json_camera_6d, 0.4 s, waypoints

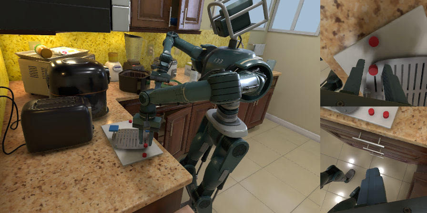R -24 -79 1119, -27 96 2, -89 -25 39, 0. L -62 153 826, -9 90 42, -97 -17 16, 31. Base. Camera 549, 8 -90 -42
{"right": {"position": [-0.024, -0.079, 1.119], "rotation": [-0.377, -0.086, -0.922, -0.887, -0.253, 0.386], "gripper": 0.000}, "left": {"position": [-0.062, 0.153, 0.826], "rotation": [-0.216, 0.392, -0.894, -0.972, -0.170, 0.160], "gripper": 0.031}, "base": [0.000, 0.000, 0.000]}

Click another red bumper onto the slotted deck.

{"right": {"position": [-0.024, -0.079, 1.119], "rotation": [-0.377, -0.086, -0.922, -0.887, -0.253, 0.386], "gripper": 0.000}, "left": {"position": [-0.064, 0.171, 0.794], "rotation": [-0.189, 0.398, -0.898, -0.978, -0.159, 0.135], "gripper": 0.031}, "base": [0.000, 0.000, 0.000]}
